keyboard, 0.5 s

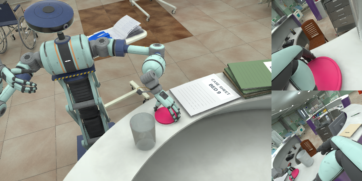R -533 587 832, 86 41 29, 31 4 -95, 96, tips 15 -12 123, 21 106 124, 4 106 125, -13 107 122. L 51 901 835, 1 100 -2, -78 2 63, 96, tips 16 17 120, 21 -111 122, 4 -112 122, -13 -106 122. Camera 2011, -8 65 76, 99 12 0

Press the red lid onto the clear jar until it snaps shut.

L> a2 r36 s4 x47
